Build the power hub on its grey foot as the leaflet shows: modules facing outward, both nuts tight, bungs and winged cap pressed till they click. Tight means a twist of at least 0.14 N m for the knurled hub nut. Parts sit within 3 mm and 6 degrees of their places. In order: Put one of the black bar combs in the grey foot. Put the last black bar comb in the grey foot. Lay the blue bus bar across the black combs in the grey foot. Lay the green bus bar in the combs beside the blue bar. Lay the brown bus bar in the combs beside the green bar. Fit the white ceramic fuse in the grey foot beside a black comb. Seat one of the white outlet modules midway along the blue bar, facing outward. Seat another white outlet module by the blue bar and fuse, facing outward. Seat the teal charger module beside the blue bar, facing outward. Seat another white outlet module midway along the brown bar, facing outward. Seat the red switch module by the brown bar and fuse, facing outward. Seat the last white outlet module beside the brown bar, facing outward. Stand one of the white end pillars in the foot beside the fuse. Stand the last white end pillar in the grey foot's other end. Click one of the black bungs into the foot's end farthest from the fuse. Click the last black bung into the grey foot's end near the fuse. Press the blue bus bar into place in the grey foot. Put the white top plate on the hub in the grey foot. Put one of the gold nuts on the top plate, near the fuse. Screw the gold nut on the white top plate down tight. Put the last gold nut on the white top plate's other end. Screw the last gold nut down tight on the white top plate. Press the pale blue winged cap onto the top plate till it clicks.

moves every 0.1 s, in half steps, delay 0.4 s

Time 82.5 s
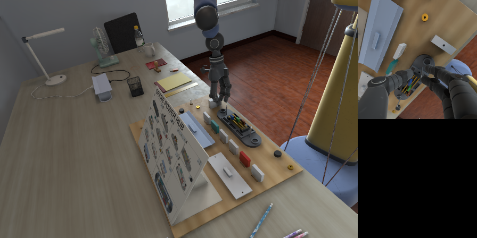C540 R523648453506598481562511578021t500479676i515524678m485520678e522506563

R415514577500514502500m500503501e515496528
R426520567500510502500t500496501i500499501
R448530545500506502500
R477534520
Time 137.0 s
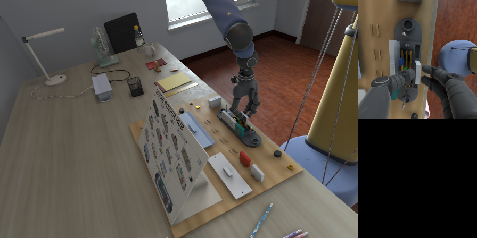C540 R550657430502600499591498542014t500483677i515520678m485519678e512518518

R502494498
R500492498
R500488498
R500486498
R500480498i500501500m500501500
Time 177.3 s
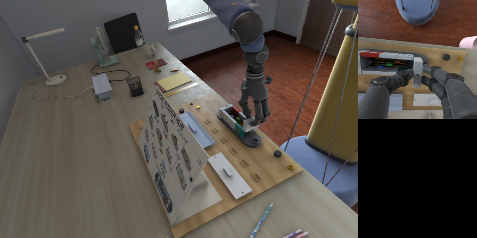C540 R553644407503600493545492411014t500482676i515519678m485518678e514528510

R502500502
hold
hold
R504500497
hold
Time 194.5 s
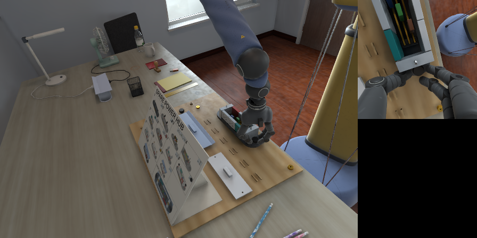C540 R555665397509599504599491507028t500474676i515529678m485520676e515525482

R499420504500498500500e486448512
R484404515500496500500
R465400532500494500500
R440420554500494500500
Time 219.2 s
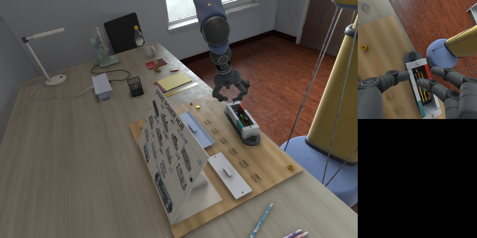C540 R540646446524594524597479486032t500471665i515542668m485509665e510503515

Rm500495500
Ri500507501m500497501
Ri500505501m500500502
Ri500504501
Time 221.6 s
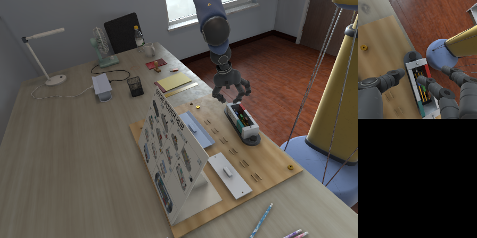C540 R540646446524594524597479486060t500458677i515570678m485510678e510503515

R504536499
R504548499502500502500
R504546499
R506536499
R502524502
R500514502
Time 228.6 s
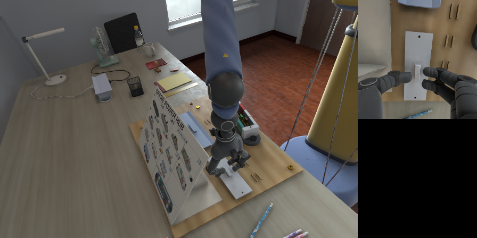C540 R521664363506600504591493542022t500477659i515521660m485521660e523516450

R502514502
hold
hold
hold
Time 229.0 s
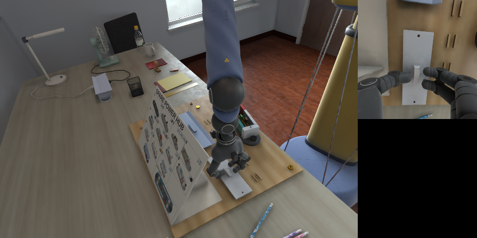C540 R522669363506600504590492542022t500477659i515521660m485521660e525519448

hold
Rt500505500i500495500m500495500
hold
Rt500505500i500495500m500495500
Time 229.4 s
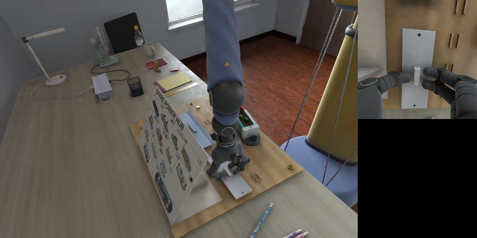C540 R522670363506600504591493542022t500477658i515521660m485521660e525519448

Rt500498500i500495500m500495500
Ri500495500m500499500
Rt500501499i500499499m500499499
Rt500506497i500499498m500497498
Rt500509496i500497497m500495497
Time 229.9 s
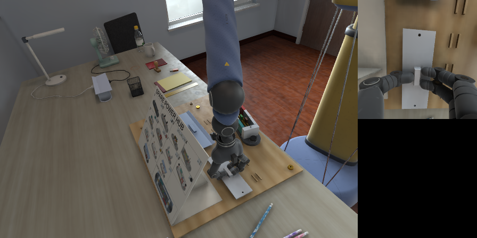C540 R522671363506600504591493542012t500482658i515516660m485516660e525519448

R502492500t500508496i500495497m500494497
R502482500t500508497i500494498
R504468512m500493497
R509458533500504500500i500493498
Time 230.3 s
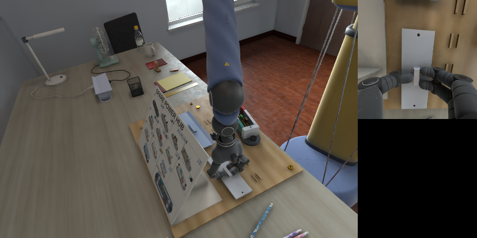C540 R522671363506600504591493542010t500482657i515515659m485515659e525520448

R516454560500506500500i500493497
R522456588500508500500
R525460607502510500500
R526462613502512498500e466474603
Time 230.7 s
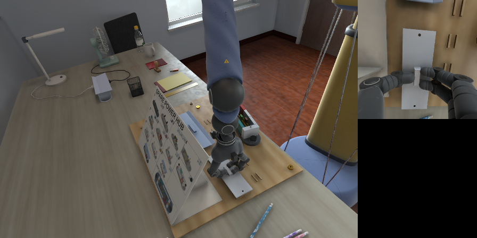C540 R522667365506600504591493542009t500483658i515515660m485514659e522516453

R528464611500510498500e471472606
R528466611502510498500
R529466615502510498500
R528464613502510498500
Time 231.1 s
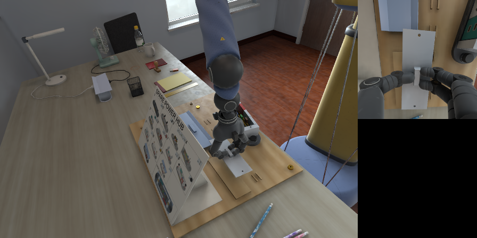C540 R526658384506600503593493536009t500483658i515514660m485514659e514509473

R528468613502510500500
R528474609502510500500e496484600
R522492586502508498500e500492575
R514516548
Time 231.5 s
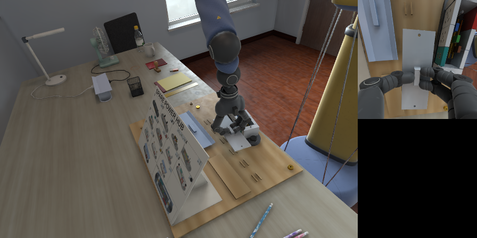C540 R532652407507600502596493528009t500483658i515514660m485514659e510504497

R507524517
R505516503502500500500
hold
hold
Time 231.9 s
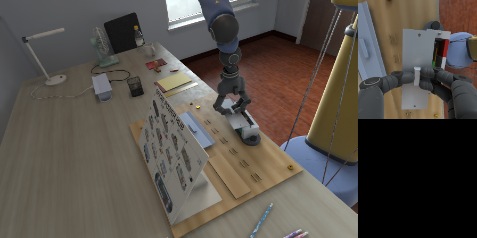C540 R537648427507600502597493522009t500483658i515514660m485514659e509503513

hold
R502496502
hold
hold
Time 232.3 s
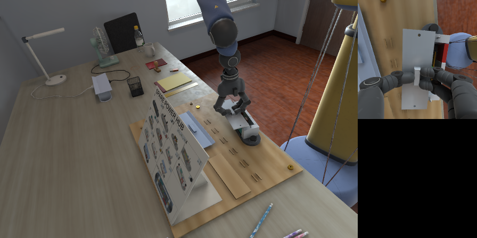C540 R537652428507600503597492522009t500483658i515514660m485514659e509504513

hold
hold
R519496503
R535496506
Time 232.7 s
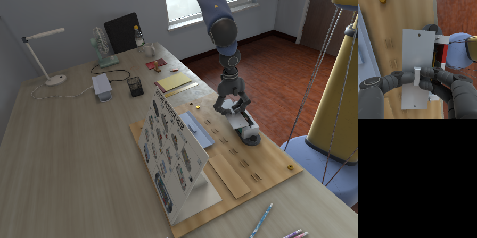C540 R537652428507600503597492522009t500483658i515514660m485514659e510504513

R546496509
R546496509
R540498508
R531502505502500500500
R518506501
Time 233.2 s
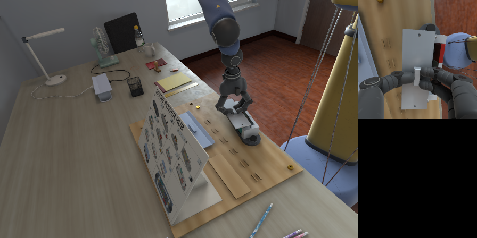C540 R541652429507600503597492522009t500483658i515514660m485514659e510505513

R508510499
R502512500
R502512502e500506500
R504514501e501508494
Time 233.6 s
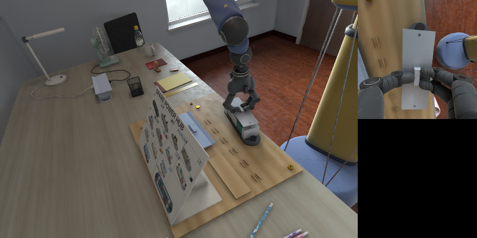C540 R548652431507600503597492522009t500483658i515514660m485514659e510507512

R502512500e501508496
R502506500
hold
R502498500
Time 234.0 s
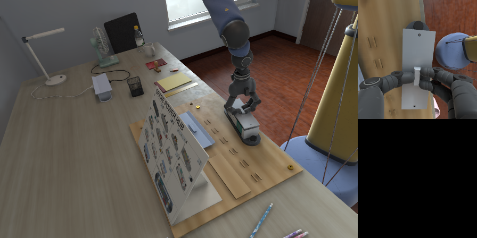C540 R548655431507600503597492522009t500483658i515514660m485514659e510508511

hold
hold
hold
hold
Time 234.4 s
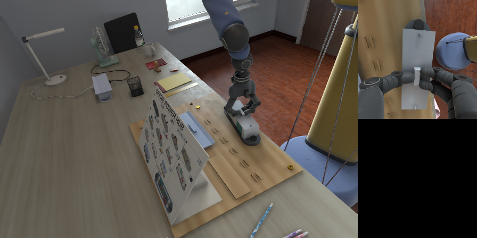C540 R549657431507600503597492522009t500483658i515514660m485514659e510509511

Rt500504498i500496498m500496498
Rt500499500i500499500m500499500
Rt500498500i500501500m500501500
Rt500497500i500503500m500503500
Rt500497500i500504500m500504500
Rt500493501i500508500m500507500
R504498499t500493501m500506500
Rt500493501i500504500
hold
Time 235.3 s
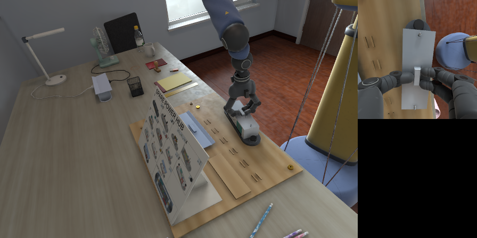C540 R548657431507600503597492522015t500480658i515517660m485517660e510509511

hold
R502490500t500498502
R502476500
R488468512500494502500t500501501
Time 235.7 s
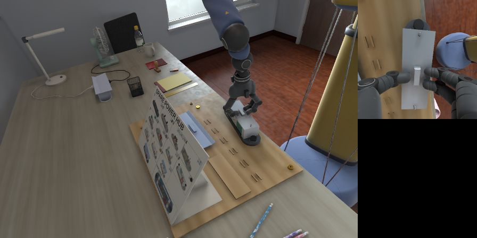C540 R549657431507600503597492522027t500473658i515523660m485523660e510509511

R463470532500482502500t500503500
R436484557500468500500t500503499e501472559
R416500570500458500500
R407512578500452502500e511504579
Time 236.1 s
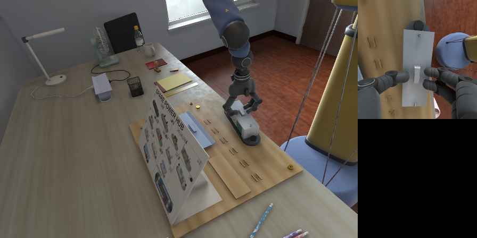C540 R547653431507600503597493524029t500472659i515523660m485523660e510507513

R404514580501450504500e513508583
R404516582500450502500e512496573
R406516580500450502500e515504568
R409524576501452504500e516516564
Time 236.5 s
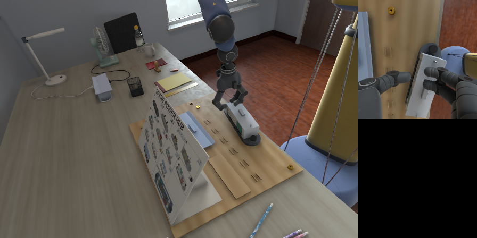C540 R531653445505600505587493549026t500475659i515523660m485523660e511503527

R416538572501454504500e513518544
R438550553501462504500
R468550527500478502500
R491538508498490502500
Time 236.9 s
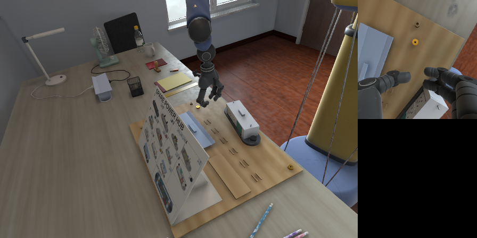C540 R511657461503600506564494577026t500475659i515523660m485523660e514503541

R500516500
hold
hold
hold
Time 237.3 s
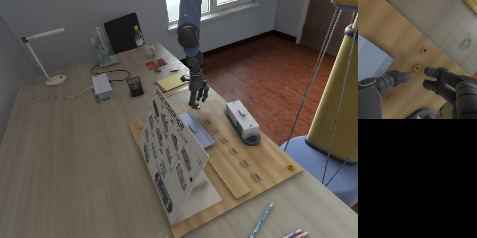C540 R502668469501600506548494587026t500475659i515523660m485523660e515507543

hold
hold
hold
hold
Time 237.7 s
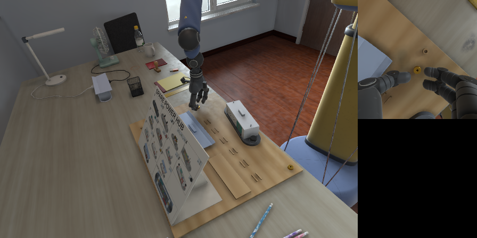C540 R502668469500600506548495587026t500475659i515523660m485523660e515508543

R504508497
R504520497502500500500
R504524497
R502520500
R502512500
hold
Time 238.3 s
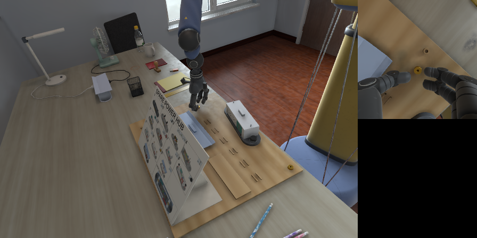C540 R502670469501600506548494587026t500475659i515523660m485523660e515509542

hold
Rt500500501
hold
hold
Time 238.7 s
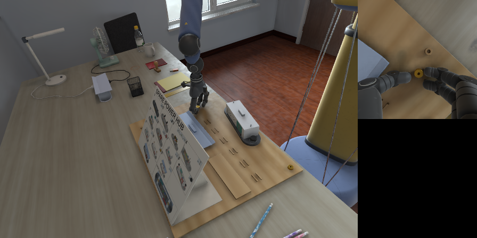C540 R502674468501600506548494587025t500475658i515523660m485523660e514511540

Rt500504501i500495500m500496501
Rt500504500
R504498501t500504500i500495500m500495500
Rt500503500i500495500m500495500
Rt500503500i500495500m500495500
Rt500503500i500495500m500495500
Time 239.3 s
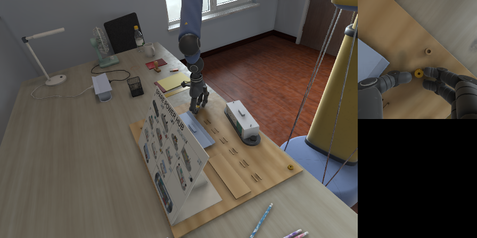C540 R502674468501600506548494587020t500478659i515520660m485520660e514511540

R502498500t500498500i500500499m500495500
Ri500501499m500495500
Rm500495500
Rt500500501m500498500
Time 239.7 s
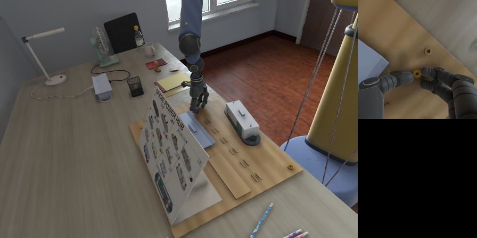C540 R502674469501600506548494587012t500481659i515516661m485515660e514511540

Rt500503500i500498500m500499499
Rt500505499i500496499m500498498
R502492500
R502482500i500496498
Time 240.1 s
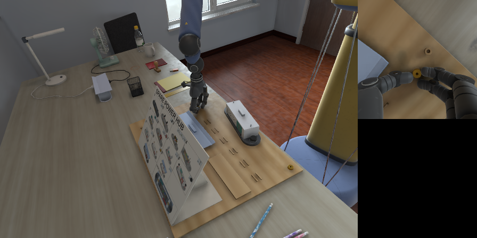C540 R502674469501600506548494587011t500480658i515517660m485509660e514511540

R510466496500484500500t500503499i500495498m500499500
R523450494500460500500e504486522
R544442485500432500500m500499500e504484524
R566440479500410500500t500503499i500495498e500474510
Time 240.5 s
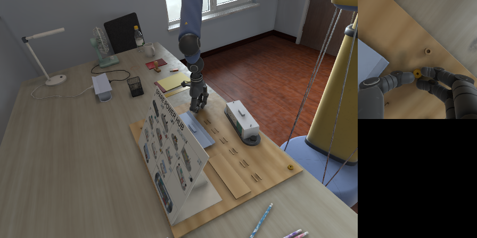C540 R502672468501600506548494587007t500482658i515516660m485508659e515510541

R582446470500396500500
R590452469502390500500e498488500
R592458469502390500500e500502502
R592460469500390500500
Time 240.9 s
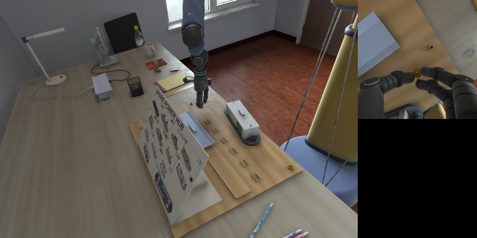C540 R509662466498600505506495600006t500482658i515516660m485507659e515506545

R592464469500392500500
R596468466502392498500
R578484471502412498500e491492467
R552512482500446498500
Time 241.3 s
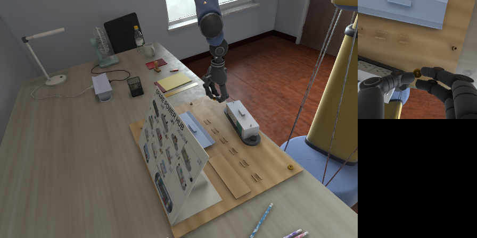C540 R528653459494600502434494575006t500483658i515516660m485507659e514503544

R525524492500478500500
hold
hold
R502496502
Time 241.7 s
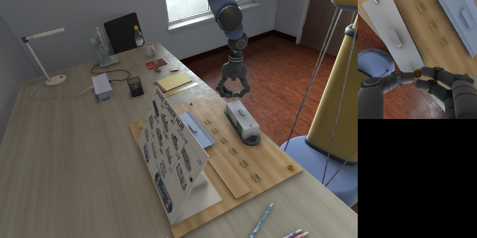C540 R543650454494600499403495522006t500483658i515516660m485507659e513502537

hold
hold
hold
hold
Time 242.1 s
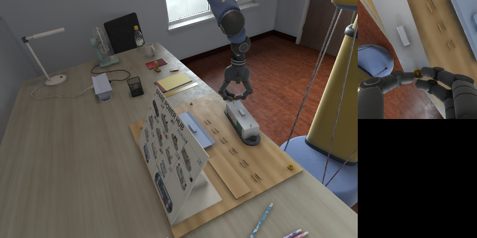C540 R544653454494600499402495520006t500483658i515516660m485507659e513504536

R502504500501498496500
R500510500503498493500
R500514500
R502512500500500498500
R504508501
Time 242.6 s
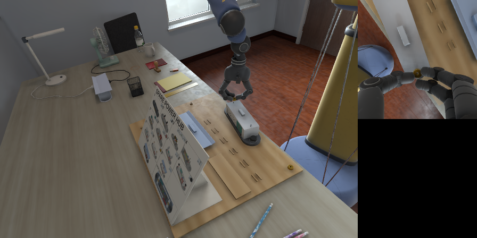C540 R544653454495600499402496519006t500483658i515516660m485507659e513504536

hold
hold
hold
hold
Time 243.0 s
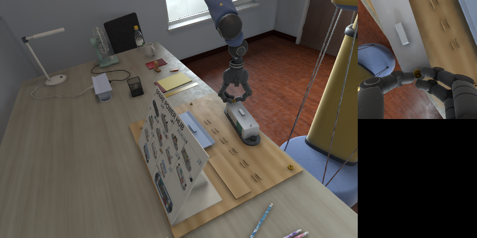C540 R544656454498600500402498519006t500483658i515516660m485507659e513505536

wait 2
R506500499500540500500t500505498i500493498m500498500
R508500497500578500500
R510500496502596500500e500516498
R510500496502598500500e499514496
R507500495500598500500e502516502
